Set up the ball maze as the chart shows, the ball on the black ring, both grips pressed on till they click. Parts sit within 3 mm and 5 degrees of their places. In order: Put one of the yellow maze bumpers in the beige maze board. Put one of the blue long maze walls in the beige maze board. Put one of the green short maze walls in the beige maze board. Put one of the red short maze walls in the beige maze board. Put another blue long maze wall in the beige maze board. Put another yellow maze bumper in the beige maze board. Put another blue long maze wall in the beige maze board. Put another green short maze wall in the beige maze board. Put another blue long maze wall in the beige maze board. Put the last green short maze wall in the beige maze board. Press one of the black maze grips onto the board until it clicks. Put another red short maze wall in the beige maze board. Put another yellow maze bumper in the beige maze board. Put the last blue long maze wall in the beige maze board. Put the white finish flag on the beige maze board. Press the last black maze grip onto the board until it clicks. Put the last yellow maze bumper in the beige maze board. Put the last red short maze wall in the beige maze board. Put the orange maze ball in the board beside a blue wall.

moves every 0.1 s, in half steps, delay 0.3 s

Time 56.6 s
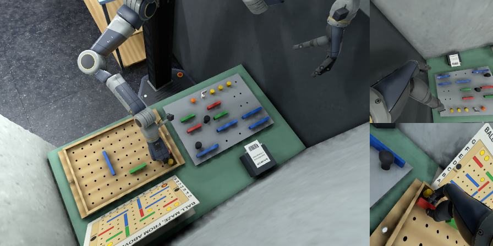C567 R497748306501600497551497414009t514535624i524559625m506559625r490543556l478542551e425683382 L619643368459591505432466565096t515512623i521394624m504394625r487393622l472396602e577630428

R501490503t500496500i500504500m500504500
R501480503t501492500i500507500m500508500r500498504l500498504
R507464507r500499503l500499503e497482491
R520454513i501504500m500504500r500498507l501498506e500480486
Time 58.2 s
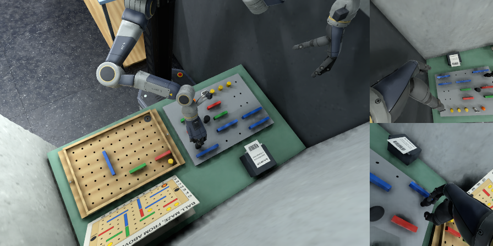C567 R541734329500600498551498414029t515525624i524569625m506569625r490540566l478539560e451683367 L619643368459591505432466565096t515512623i521394624m504394625r487393622l472396602e577630428

R598498555e601496495
R598500555e604494501
R600500556e604494508
R598500555e603492517
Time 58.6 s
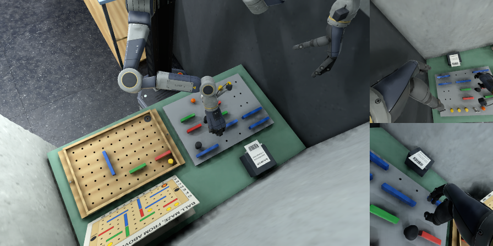C567 R563734341500600499550499413029t515525624i524569625m506569625r490540566l478539560e472683364 L619643368459591505432466565096t515512623i521394624m504394625r487393622l472396602e577630428

R598500555e602488526
R598504555e606486536
R595508555501500498500e600488544
R592510553e596486551
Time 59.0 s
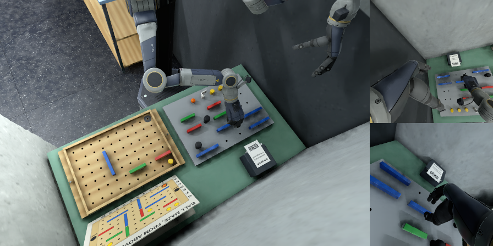C567 R584734352500600499550499413029t515525624i524569625m506569625r490540566l478539560e495681367 L619643368459591505432466565096t515512623i521394624m504394625r487393622l472396602e577630428

R577514543
R559518534
R535518520
R513518509
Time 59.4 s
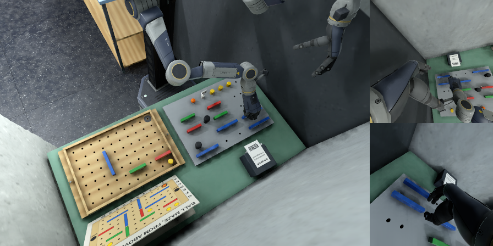C567 R605737364500600500550500413029t515525624i524569625m506569625r490540566l478539560e515678378 L619643368459591505432466565096t515512623i521394624m504394625r487393622l472396602e577631428

R502512501
R499504502500500500500
R497500501
hold
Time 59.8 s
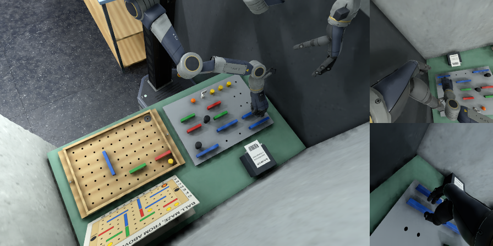C567 R612741367500600500550500413029t515525624i524569625m506569625r490540566l478539560e520678383 L619643368459591505432466565096t515512623i521394624m504394625r487393622l472396602e577630428

hold
hold
R497500501
hold
hold
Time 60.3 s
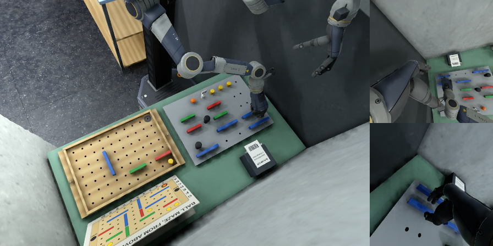C567 R612741367500600500550500413029t515525624i524569625m506569625r490540566l478539560e520678383 L619643368459591505432466565096t515512623i521394624m504394625r487393622l472396602e577630428

hold
hold
hold
R494498501
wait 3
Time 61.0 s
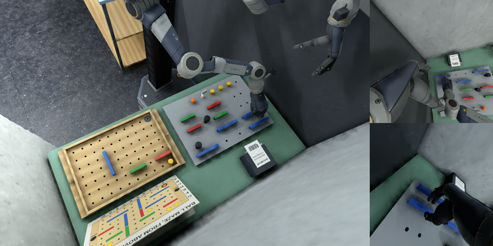C567 R612741367500600500550500413029t515525624i524569625m506569625r490540566l478539560e520679383 L619643368459591505432466565096t515512623i521394624m504394625r487393622l472396602e577630428

R497514501t500505500i500496500m500495500
R497528501i500495500
R498530503t500505500i500495500m500494500
R499522502t500505500i500495500m500494500
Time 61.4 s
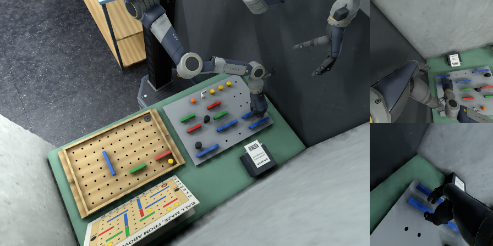C567 R612743367500600500550500413028t515525625i524568625m506568626r490540566l478539560e520679383 L619643368459591505432466565096t515512623i521394624m504394625r487393622l472396602e577630428

R499514502t500504500i500495500m500494500
Rt500505500i500495500m500494500
R497502501t500505500i500494500m500494500
Rt499500500i500494500m500500499
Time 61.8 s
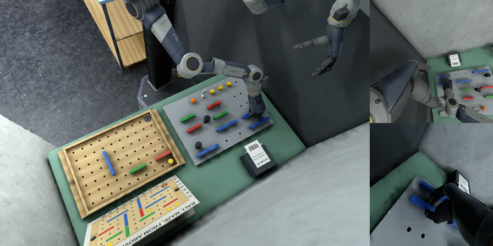C567 R612748367500600500550500413014t515532625i524562626m506560626r490540566l478539560e521681385 L619643368459591505432466565096t515512623i521394624m504394625r487393622l472396602e577630428

R496500502t500505498i499498499m500497498
Rt501512496i498496498m499494497r500500498l501500498
Rt502520494i498494497m499491497r500500497
R497492501t502521493i498492497m499490496l501500497
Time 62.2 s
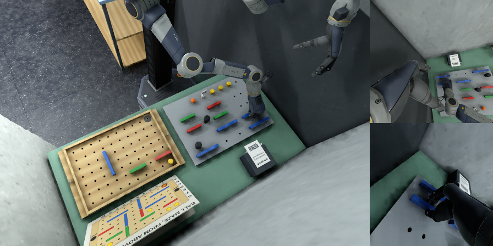C567 R612748367500600500550500413012t515531625i524557626m506558625r490540566l478539560e520681385 L619643368459591505432466565096t515512623i521394624m504394625r487393622l472396602e577630428

R497484501t502520493i499491497r500500497
R497472501t502519493r500500497l500500497
R494460501
R481450497500496500500r500500497l500500498e479484470
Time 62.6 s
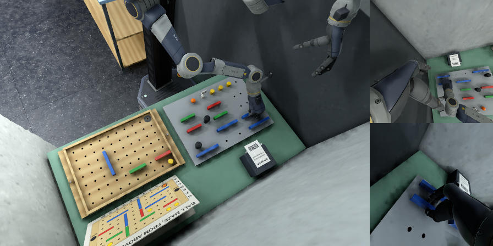C567 R612747367500600500550500413009t515534624i523558625m506558626r490540563l479539557e520681384 L619643368459591505432466565096t515512623i521394624m504394625r487393622l472396602e577630428

R462446492500490500500r500500497l500501498e460486455
R441452485500484500500e433496445
R421458482500480500500r500501498l500501498e414504441
R404468478502476501500e395510445
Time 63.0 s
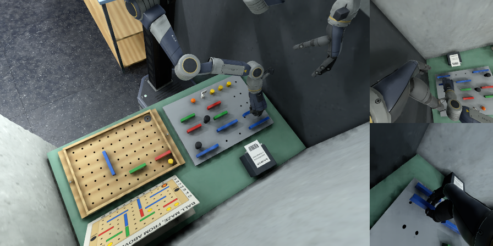C567 R608737366500600500553500415009t515534624i524558626m506558626r491540559l479540554e515679378 L620643368458591505432466565096t515512623i521394624m504394625r487393622l472396602e577630428

R397476475502472501500e385510453
R395482474502472501500r499501499l500501499e380508464
R394488476502472501500e378508478
R395492474500470500500e376504488
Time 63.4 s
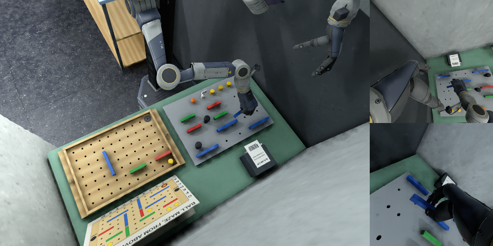C567 R589730361500600500567499426009t515534624i524558626m506558626r491541558l479541552e492680366 L619643368459591505432466565096t515512623i521394624m504394625r487393622l472396602e577630428

R395496474500470500500r500501499e377500498
R392498475501472503500e383494507
R392498475501472503500e386488517
R395498474500472500500e391484524
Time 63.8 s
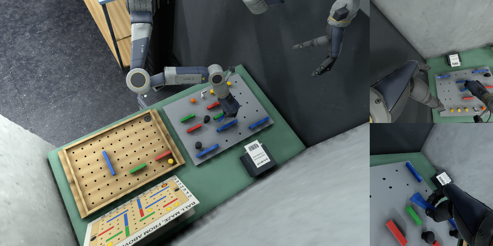C567 R566728355501600500581499442009t515534624i524558626m506558626r490542557l478542552e465681363 L619643368459591505432466565096t515512623i521394624m504394625r487393622l472396602e577630428

R395498474500472500500
R395498474502470501500
R397500475502470501500
R395500474500472500500
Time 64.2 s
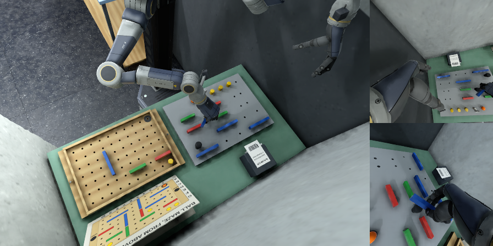C567 R542728349500600499592499460009t515534624i524558626m506558626r490542556l478542551e440678369 L619643368459591505432466565096t515512623i521394624m504394625r487393622l472396602e577630428

R395498474499472502500
R395498474501470503500e448492543
R395498474502470501500e462494537
R397498475500470500500e469498532
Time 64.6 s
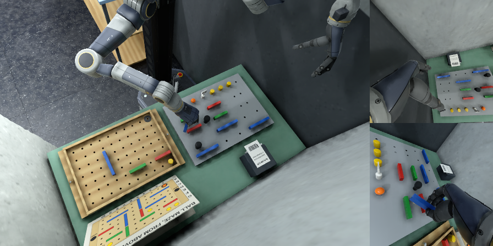C567 R519728343501600499598499481009t515534624i524558626m506558626r490542556l478542551e423676379 L619643368459591505432466565096t515512623i521394624m504394625r487393622l472396602e577630428

R397500475500470500500e476496525
R395500474499470502500
R395500474501472503500
R397502475501472503500
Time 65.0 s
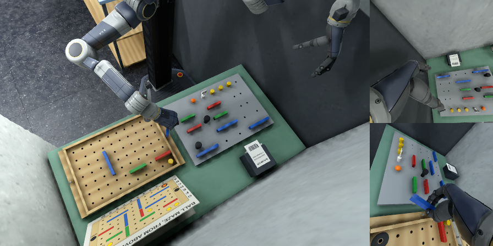C567 R496728337501600500600499503009t515534624i524558626m506558626r490542556l478542551e415675388 L619643368459591505432466565096t515512623i521394624m504394625r487393622l472396602e577630428

R397504475499470502500e500486493
R396508477500470500500e503482485
R397512475502472501500e510484478
R401518476501472503500t502518494i498490496r500501499l500500499e517486470
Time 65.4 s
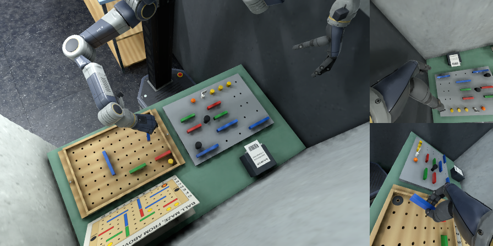C567 R473729331501600500597499524009t515534624i524558626m506558626r490542556l478542551e413673389 L619643368459591505432466565096t515512623i521394624m504394625r487393622l472396602e577630428

R407524478499474502500e522488469
R426530482499478502500
R449534490499484502500
R473532497
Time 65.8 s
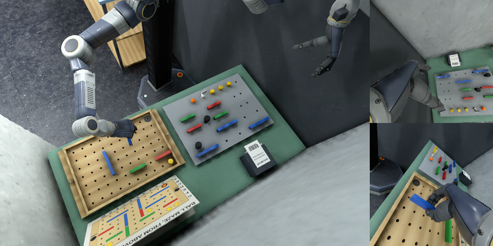C567 R451733326501600500590499543009t515534624i524558625m506558626r490543556l478542551e415671385 L619643368459591505432466565096t515512623i521394624m504394625r487393622l472396602e577630428

R490522501
R499512502501498503500
hold
R502500504
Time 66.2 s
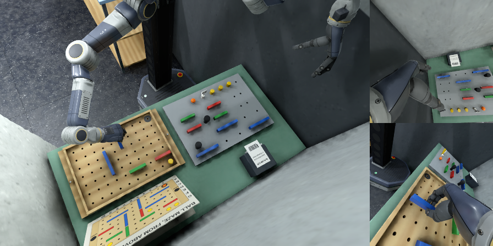C567 R444740324501600500587499549009t515534624i524558625m506558626r490543555l478542550e419672381 L619643368459591505432466565096t515512623i521394624m504394625r487393622l472396602e577630428

hold
hold
hold
R501498503
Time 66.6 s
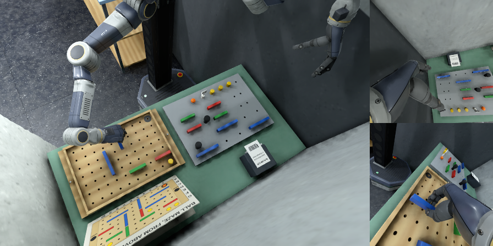C567 R444741324500600500586500550009t515534624i524558625m506558626r490543555l478542550e420672380 L619643368459591505432466565096t515512623i521394624m504394625r487393622l472396602e577630428

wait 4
R502498504
hold
hold
hold
R502512504498500496500
R502526504495500492500
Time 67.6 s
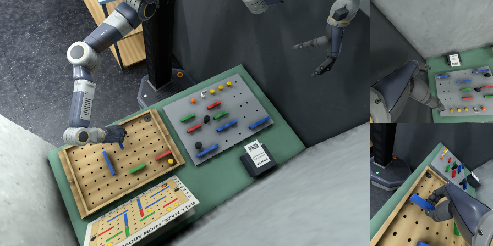C567 R444741324500600500587500550009t515534624i524558625m506558626r490543555l478542550e420672381 L619643368459591505432466565096t515512623i521394624m504394625r487393622l472396602e577630428

R501522503497498493500
R501514503
R501512503
R499512504
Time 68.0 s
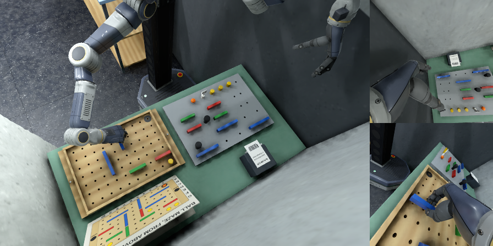C567 R444745324504600499586497551009t515534624i524558625m506558626r490543555l478542550e421675381 L619643368459591505432466565096t515512623i521394624m504394625r487393622l472396602e577630428

R501510503
R501504503
hold
hold
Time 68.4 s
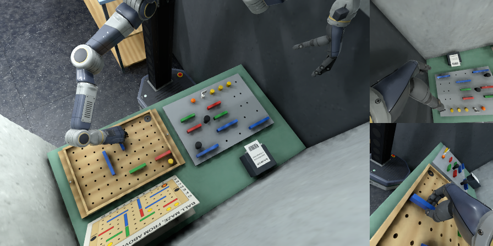C567 R444748324504600499586497551009t515534625i524558625m506558626r490543555l478542550e422676380 L619643368459591505432466565096t515512623i521394624m504394625r487393622l472396602e577630428

R501500503t501514496i498493498m500493497
R501502503t500505499i499498499m500497499
Rt500499500i500501500m500501500
R501496503t500498500i501502500m500502500
